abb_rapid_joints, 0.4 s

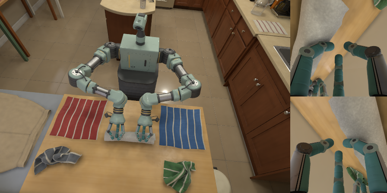R joints 100 24 -102 104 -158 89 123, 647 -78 932, 74 0 -67, -34 86 -37, 22, tips 0 -20 146, 16 9 146, -17 10 147. L joints 101 25 -104 106 -158 88 125, 642 87 932, 74 0 -67, 33 87 37, 23, tips 0 21 147, 16 -9 147, -17 -10 147. Torso joints 258. Base. Camera 977 58 1848, -58 1 -82, -8 99 7
T_ROB_R: MoveAbsJ [99.8,24.2,-101.9,103.7,-158.1,88.9,122.8], vmax, fine, tool0;
T_ROB_R: g_MoveTo 22.2;
T_ROB_R: Set_thumb [0.0,-19.8,146.4];
T_ROB_R: Set_index [15.9,9.2,146.2];
T_ROB_R: Set_middle [-16.5,9.6,146.7];
T_ROB_L: MoveAbsJ [101.5,25.5,-104.1,105.7,-157.6,87.7,125.4], vmax, fine, tool0;
T_ROB_L: g_MoveTo 23.3;
T_ROB_L: Set_thumb [0.0,20.6,147.1];
T_ROB_L: Set_index [16.2,-9.3,146.6];
T_ROB_L: Set_middle [-17.1,-9.7,146.7];
Set_torso [257.9];
Set_base [0.0,0.0,0.0];

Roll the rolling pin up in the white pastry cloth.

T_ROB_R: MoveAbsJ [98.2,23.0,-101.0,97.6,-156.9,85.4,120.3], vmax, fine, tool0;
T_ROB_R: g_MoveTo 26.8;
T_ROB_R: Set_thumb [0.0,-19.7,146.3];
T_ROB_R: Set_index [22.0,12.2,148.1];
T_ROB_R: Set_middle [-16.9,9.8,146.9];
T_ROB_L: MoveAbsJ [100.4,24.3,-104.2,99.8,-155.8,83.5,123.7], vmax, fine, tool0;
T_ROB_L: g_MoveTo 27.2;
T_ROB_L: Set_thumb [0.0,20.4,147.1];
T_ROB_L: Set_index [21.6,-13.5,147.7];
T_ROB_L: Set_middle [-17.4,-9.7,146.9];
Set_torso [259.0];
